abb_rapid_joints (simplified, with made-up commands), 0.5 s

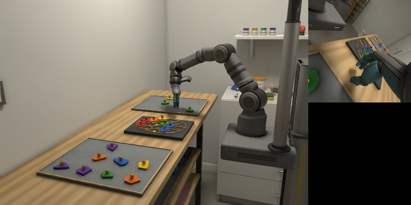R joints 21 30 -2 84 32 89 -132, 452 -66 65, 1 2 -100, -21 98 2, 33, tips 12 16 105, 20 62 106, 5 62 105. Torso joints 526. Base. Camera 29 1360 512, 35 -90 -28, -93 -36 -2
MoveAbsJ [20.7,30.4,-1.6,84.2,31.7,88.9,-132.2], v10, fine, tool0;
g_MoveTo 33.4;
Set_thumb [12.4,16.2,104.7];
Set_index [19.7,62.3,105.7];
Set_middle [4.9,62.1,105.4];
Set_torso [526.1];
Set_base [0.0,0.0,0.0];

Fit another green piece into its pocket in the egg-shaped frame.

MoveAbsJ [26.8,31.8,-7.3,84.7,24.5,95.1,-148.8], v200, fine, tool0;
g_MoveTo 33.2;
Set_thumb [12.5,15.7,104.6];
Set_index [19.6,62.3,105.7];
Set_middle [4.9,61.4,105.4];
